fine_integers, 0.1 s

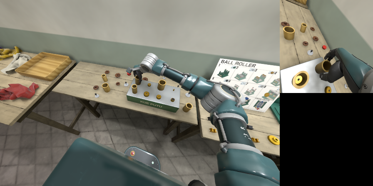R 550 207 133, -1 2 -100, 70 72 1, 51, tips 15 14 125, 24 80 126, 6 79 125, -10 41 58, -22 40 54. Base. Camera 121 25 618, 53 21 -82, 36 -93 0
55001,20708,13297,-11751,-28966,-201,5077,1451,1384,12457,2374,8014,12572,575,7907,12514,-1003,4067,5818,-2201,4031,5359,0,0,0

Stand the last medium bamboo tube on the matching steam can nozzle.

54991,20708,13446,-11751,-28968,-207,5348,1462,1297,12455,2372,8079,12569,572,8057,12511,-1008,4015,6212,-2097,3948,5862,0,0,0
